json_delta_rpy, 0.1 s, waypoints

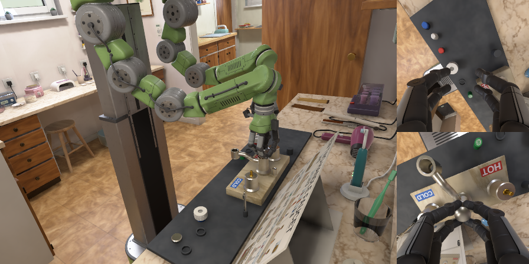R 524 -2 120, -1 0 -100, 34 94 0, 1, tips 20 -8 145, 18 8 145, -18 8 145, -18 -8 145. L 437 220 141, 0 0 -100, 86 -51 0, 46, tips 19 31 147, 18 -31 147, -18 -31 147, -18 31 147. Base. Camera 816 -739 593, -54 72 -43, 82 56 -10

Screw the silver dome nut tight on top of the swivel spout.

{"right": {"position": {"x": 0.0, "y": 0.0, "z": 4.0}, "rotation": {"roll": 0.0, "pitch": -0.3, "yaw": -52.7}, "grip": 0.00, "thumb": {"thumb_x": -0.9, "thumb_y": 7.6, "thumb_z": -3.8}, "index": {"index_x": 0.0, "index_y": -13.7, "index_z": -6.6}, "middle": {"middle_x": 0.0, "middle_y": -12.2, "middle_z": -6.4}, "ring": {"ring_x": 0.0, "ring_y": 12.7, "ring_z": -6.4}}, "left": {"position": {"x": -0.7, "y": -0.8, "z": 0.6}, "rotation": {"roll": 0.0, "pitch": 0.1, "yaw": 0.2}, "grip": 0.37, "thumb": {"thumb_x": 0.0, "thumb_y": 0.8, "thumb_z": -0.5}, "index": {"index_x": 0.0, "index_y": -0.8, "index_z": -0.5}, "middle": {"middle_x": 0.0, "middle_y": -0.8, "middle_z": -0.5}, "ring": {"ring_x": 0.0, "ring_y": 0.1, "ring_z": 0.0}}, "base": {"forward": 0.6, "left": -0.3, "turn_left": 0.0}}
